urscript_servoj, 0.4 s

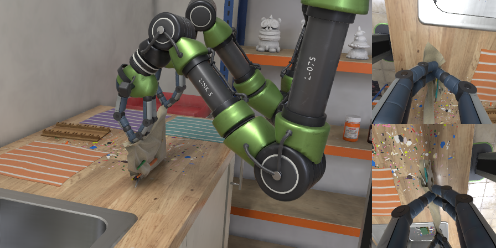R joints -28 7 134 -18 -102 -163, 449 -65 1091, 3 0 -100, -100 -1 -3, 0, tips 0 -6 146, 12 4 148, -12 4 147. L joints -18 0 135 -12 -94 -167, 451 128 1053, 3 0 -100, 100 1 3, 0, tips 0 6 146, 12 -1 146, -12 -4 147. Torso joints 697. Base. Camera 86 950 1330, 28 -92 -27, -95 -30 5
servoj([-0.4896, 0.1195, 2.3400, -0.3160, -1.7750, -2.8385]) # right
rq_move(255) # right
set_thumb([0.000, -0.006, 0.146]) # right
set_index([0.012, 0.004, 0.148]) # right
set_middle([-0.012, 0.004, 0.147]) # right
servoj([-0.3103, -0.0078, 2.3500, -0.2099, -1.6365, -2.9158]) # left
rq_move(255) # left
set_thumb([0.000, 0.006, 0.146]) # left
set_index([0.012, -0.001, 0.146]) # left
set_middle([-0.012, -0.004, 0.147]) # left
set_torso([0.697])
set_base([0.000, 0.000, 0.0000])

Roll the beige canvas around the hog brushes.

servoj([-0.4812, 0.1286, 2.3285, -0.3191, -1.7534, -2.8474]) # right
set_thumb([0.000, 0.013, 0.136]) # right
set_index([0.012, -0.013, 0.139]) # right
set_middle([-0.012, -0.010, 0.140]) # right
servoj([-0.3030, 0.0421, 2.3390, -0.2111, -1.6588, -2.9315]) # left
set_thumb([0.000, -0.014, 0.135]) # left
set_index([0.012, 0.013, 0.138]) # left
set_middle([-0.012, 0.012, 0.139]) # left
